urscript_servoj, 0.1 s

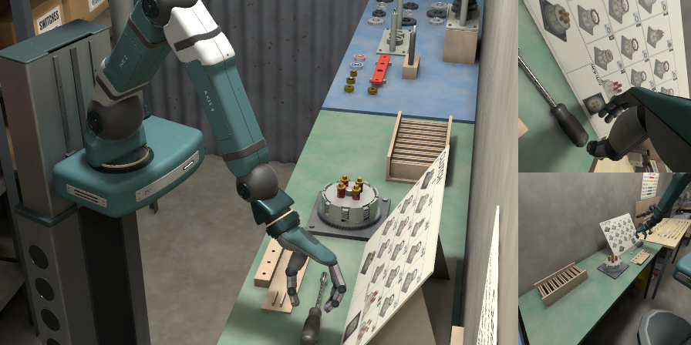R joints 8 29 124 -17 -39, 582 -80 85, 17 -40 -90, 93 38 0, 45, tips 15 17 124, 24 76 125, 6 76 125. Torso joints 663. Base. Camera 1182 -1097 1041, -50 71 -50, 83 56 -2
servoj([0.1342, 0.4982, 2.1665, -0.2930, -0.6740])
rq_move(137)
set_thumb([0.015, 0.017, 0.124])
set_index([0.024, 0.076, 0.125])
set_middle([0.006, 0.076, 0.125])
set_torso([0.663])
set_base([0.000, 0.000, 0.0000])

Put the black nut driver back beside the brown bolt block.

servoj([0.1339, 0.4396, 2.1648, -0.2301, -0.6733])
set_base([0.000, 0.000, -0.0003])
